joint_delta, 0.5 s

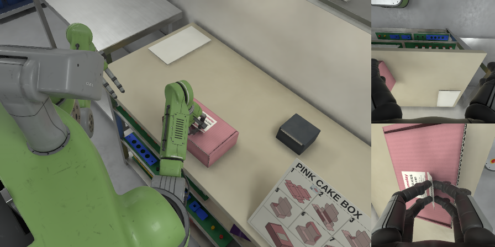R joints -44 11 54 48 29 -121 -101, 520 150 986, 33 2 -94, -94 -5 -33, 0, tips 18 -10 145, 18 5 144, -18 8 146, -18 -9 146. L joints 53 -21 95 43 66 -142 -84, 371 520 1037, 21 0 -98, 0 100 0, 126, tips 18 101 127, 18 -102 129, -18 -101 129, -18 101 129. Torso joints 758. Base. Camera -6 -370 1958, 41 45 -79, 75 -66 2

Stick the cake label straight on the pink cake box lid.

R563715414256695411527534t500490501i500525503m500513500r500489500 L502497503501502498500500i500500500m500500500r500501500 B500500500
